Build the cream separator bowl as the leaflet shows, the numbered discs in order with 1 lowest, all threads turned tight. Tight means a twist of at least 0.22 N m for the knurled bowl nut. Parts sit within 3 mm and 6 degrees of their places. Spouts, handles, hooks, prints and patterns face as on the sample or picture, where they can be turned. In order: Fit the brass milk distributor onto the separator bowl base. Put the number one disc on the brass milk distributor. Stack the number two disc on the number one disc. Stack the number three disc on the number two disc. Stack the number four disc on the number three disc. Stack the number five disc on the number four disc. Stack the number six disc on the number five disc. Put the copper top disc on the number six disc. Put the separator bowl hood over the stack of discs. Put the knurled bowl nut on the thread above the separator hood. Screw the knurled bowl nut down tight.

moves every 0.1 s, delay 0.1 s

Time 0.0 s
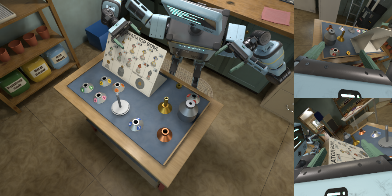C556 R478657450566518427426533441110e457655565 L596667415418539459451487586110e693701426

hold
R500499500 L500499500
R500495501e495503501 L500495501e499496500
R500490501e492503501 L500490501e499492501
R500486501e493499500 L500486501e499487502
R501483500e494495500 L500483500e499484501
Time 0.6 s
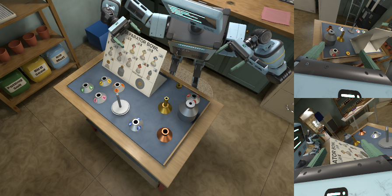C556 R478655450566518427426532441110e455655565 L596664416418539459451487586110e693699426

R501478500e494492499 L500478500e497481500
R500474500e494489498 L500474500499500500500e496479499
R499476500499500500500e495487498 L500476500e498479501
R500479500e496486499 L500479500e499480502
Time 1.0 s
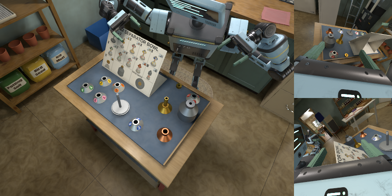C556 R478645450566518427426532441110e452652565 L596654416418539459451488586110e691690426

R500478500e497485499 L500478500e499480502
R500478500e497485499 L500478500e499479502
R500479500e497485499 L500478500e500480502
R500478500e497484499 L500478500e500480502
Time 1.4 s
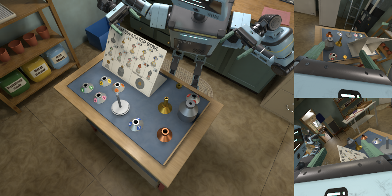C556 R478635450566518427426532441110e451645564 L596644416418539459451488586110e691681427

R500478500e498483499 L500478500e500479502
R500479500e498484499 L500479501e500480502
R500481501e498485499 L500480501e501482503
R500479501e498484500 L500479500e500481503
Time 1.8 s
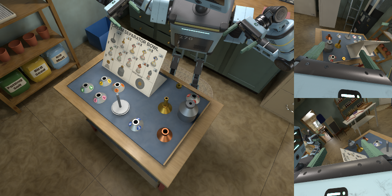C556 R478624450566518427426532441110e449637564 L596634416418539459451488586110e691670428

R500477500e498482499 L500477500e500479503
R500477500e498481499 L500477501e501478504
R500477501e499481500 L500477501e502478505
R501478501e499481501 L501479501499500501500e502480506
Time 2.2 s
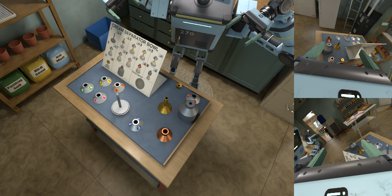C556 R478616451566518427426532441110e449630564 L596625416418539459451488586110e691662429

R501479501499500501500e499481501 L501479501e502481506
R500479500e499480501 L500479500e502479506
R500480501e499479501 L500479500e502478507
R500480501e500478502 L500479501e502478508
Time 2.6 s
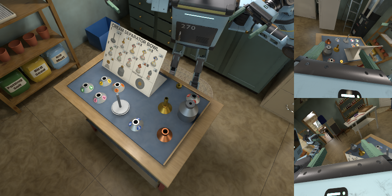C556 R479606451566517427426531440110e448622564 L596615417417538458451488586110e691653431

R500478501e501476502 L500478501e502477508
R500480500e501476501 L500480500e502479508
R500482500e501476502 L501482500e501481509
R499482499e502474502 L500482499e502481511
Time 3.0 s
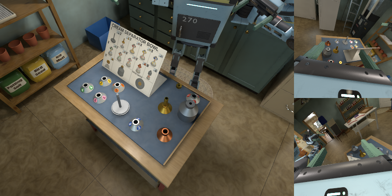C556 R479597451566517427426531440110e448612564 L596606417417538458451488586110e692643435

R499485499e503473502 L500485499e503481513
R499490498501500499500e504475502 L499490498501500499500e503485514
R499496497e503481500 L499495497e501491511
R499500496501500500500e501491498 L499500497501500500500
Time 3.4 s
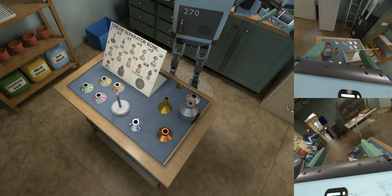C556 R479590451566518427426532440110e450600565 L596600416417538459451488586110e693636440

R499505496502501500500 L499505497
L500500499
hold
hold
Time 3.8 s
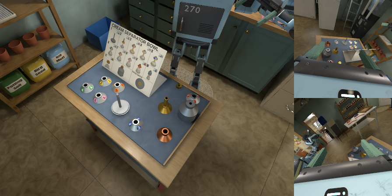C556 R478591449566519427426533442110e450598564 L596601415418539459451487586110e693636442

hold
B504503503
B515509510
B528518518
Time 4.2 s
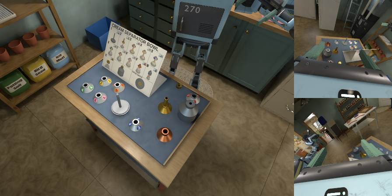C556 R478591449566518427426533441110e450598563 L596600415418539459451487586110e694636441

B538525525
L503502492501500500500 B543528528
R502499497 L502500497 B541527527
B533522522
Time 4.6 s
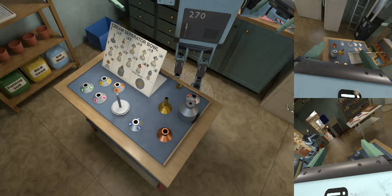C556 R489591424571519432430533436110e453598537 L610600398421539453445487582110e705636432

B520513514
hold
hold
hold
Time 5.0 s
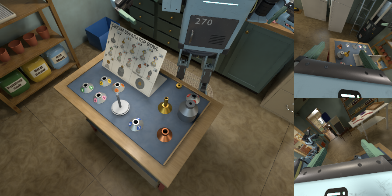C556 R498591407574519435433533433110e456598519 L619600387423539450441487580110e712635426

hold
hold
hold
hold
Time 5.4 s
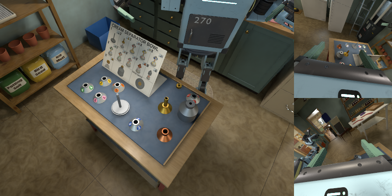C556 R497591409574519435433533433110e456598520 L618600389423539450441487580110e712635426

hold
hold
hold
hold
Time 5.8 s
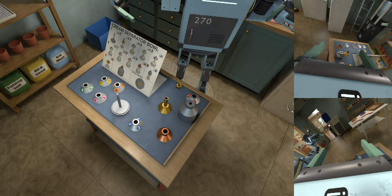C556 R497590409574518435433533433110e456598520 L618600389423539450441487580110e712635426

R499501500
R496503501501501500500
R492506501502502499500
R490508502502503499500
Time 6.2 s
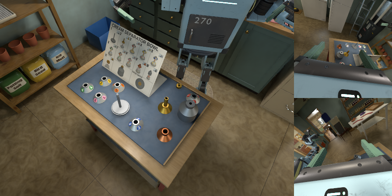C556 R497591409573519435433533434110e456598520 L618600389423539450441487580110e712635426

R487511502502504499500
R485514502503504499500 L500500500
R483517502504505499500
R482520502505505498500
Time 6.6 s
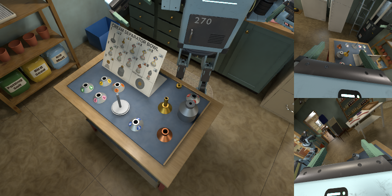C556 R491596410570520432430537439110e455602523 L618600389423539450441487580110e712635426

R483524501505505497500
R483527500506505497500
R485529500506505497500e496521503
R487532499507505497500e496524503
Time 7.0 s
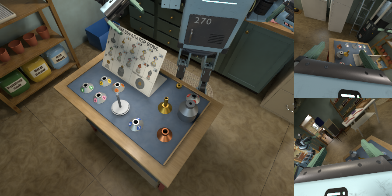C556 R483606410565523428427544448110e453609525 L618600389423539450441487580110e712635426

R491535497507504496500e497525501
R495536496508503496500e498524497
R501537494508503497500e496524494
R506538492508502497500e498523490
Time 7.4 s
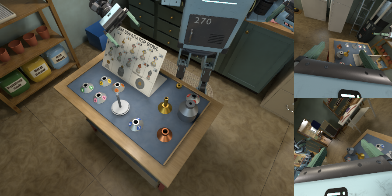C556 R479623409562528427427554459110e451622524 L618600389423539450441487580110e712635426

R511538490508500498500e499525487
R516539487509499498500e499524483
R521532486508499499500e500519481
R526532485508498501500e500515479
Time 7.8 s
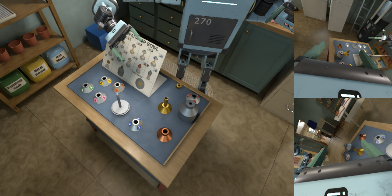C556 R483638405563533430429561465110e451630520 L618601388423540450441487580110e712636426

R530539484509497501500e501517473
R530526485506497503500e502512474
R532524487506496504500e503507474
R533525488506496505500e503505472
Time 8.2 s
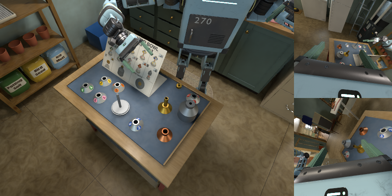C556 R495651398564542436428563469110e451637509 L618599389423539450441487580110e712635426

R532520488505496506500e504502472
R531519489505496506500e504499474
R528514490503496507500e505495475
R525515492503497508500e505494477
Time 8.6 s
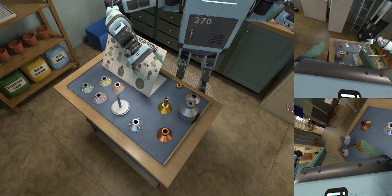C556 R509661392564552444426560470110e453638497 L618600389423539450441487580110e712635426

R523512493502497508500e505492479
R520511494502497508500e505492480
R517508495501497508500e505491483
R514508496501498507500e505491485
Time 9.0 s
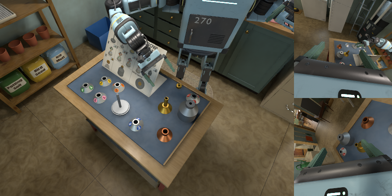C556 R520666389560562449420551468110e455635487 L618600389423539450441487580110e712635426

R511505497500499506500e504491487
R509505497500499505500e504493489
R506504497500499505500e503494491
R504501498500499504500e503494494
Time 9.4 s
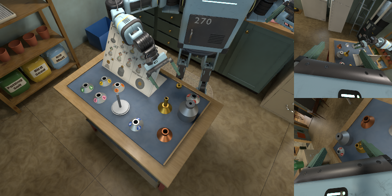C556 R525670387555568451417544467110e457631481 L618600388423539450441487580110e712636426

R503504500e502497496
R501500499499500501500
hold
hold
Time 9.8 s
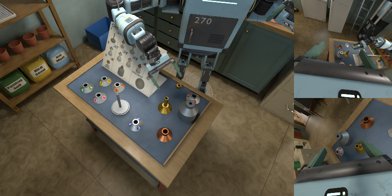C556 R526670387553570451415540466110e458630479 L618600389423539450441487580110e712635426

R500499500
hold
R500502500500499501460
R500507499500498503460
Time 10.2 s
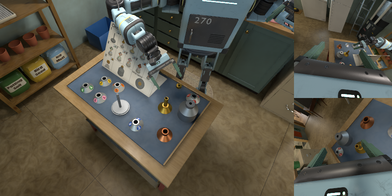C556 R526670387553570451415540466110e458629480 L618600389423539450441487580110e712635426

R500513497499497507460
R500519495497495510461
R500523495496494513500
R500526495496493515500
